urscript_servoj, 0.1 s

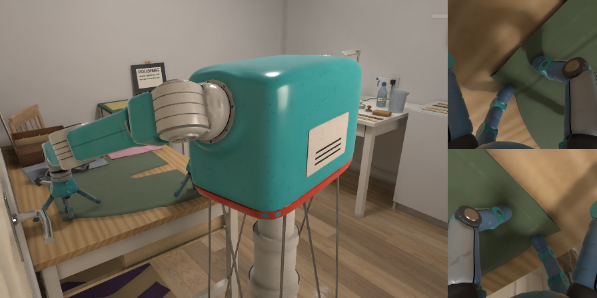R joints 61 28 -81 95 64 -78 -86, 386 -79 813, 1 0 -100, -98 22 -1, 35, tips 0 -24 123, 95 0 110, 0 24 122, -94 0 111. L joints 64 30 -70 36 -99 71 3, 594 308 814, 1 0 -100, 97 -23 1, 34, tips 0 24 123, 95 0 110, 0 -23 123, -95 0 110. Torso joints 504. Base. Camera -422 668 1383, 63 -69 -35, -74 -67 -2
servoj([1.0713, 0.4873, -1.4181, 1.6646, 1.1087, -1.3588, -1.5007]) # right
rq_move(185) # right
set_thumb([0.000, -0.024, 0.123]) # right
set_index([0.095, 0.000, 0.110]) # right
set_middle([0.000, 0.024, 0.122]) # right
set_ring([-0.094, 0.000, 0.111]) # right
servoj([1.1238, 0.5301, -1.2211, 0.6224, -1.7234, 1.2383, 0.0517]) # left
rq_move(187) # left
set_thumb([0.000, 0.024, 0.123]) # left
set_index([0.095, 0.000, 0.110]) # left
set_middle([0.000, -0.023, 0.123]) # left
set_ring([-0.095, 0.000, 0.110]) # left
set_torso([0.504])
set_base([0.000, 0.000, 0.0000])

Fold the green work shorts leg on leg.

servoj([1.0689, 0.4850, -1.4207, 1.6590, 1.1084, -1.3565, -1.5033]) # right
rq_move(200) # right
set_thumb([0.000, -0.019, 0.123]) # right
set_index([0.097, 0.000, 0.108]) # right
set_middle([0.000, 0.020, 0.123]) # right
set_ring([-0.097, 0.000, 0.108]) # right
servoj([1.1202, 0.5210, -1.2221, 0.6052, -1.7222, 1.2359, 0.0430]) # left
rq_move(204) # left
set_thumb([0.000, 0.019, 0.123]) # left
set_index([0.097, 0.000, 0.108]) # left
set_middle([0.000, -0.018, 0.123]) # left
set_ring([-0.097, 0.000, 0.108]) # left
